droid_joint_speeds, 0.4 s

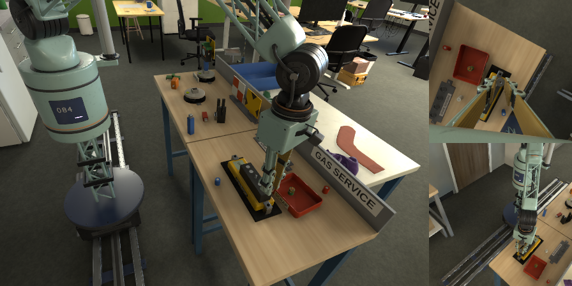R joints -35 59 68 0 52 -163, 842 562 134, 2 1 -100, 30 -95 0, 24. Torso joints 290. Camera 1197 209 646, -71 33 -62, 38 92 5

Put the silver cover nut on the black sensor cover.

[-0.12, -0.18, 0.44, 0.00, -0.26, -0.08, 0.89, 0.000]
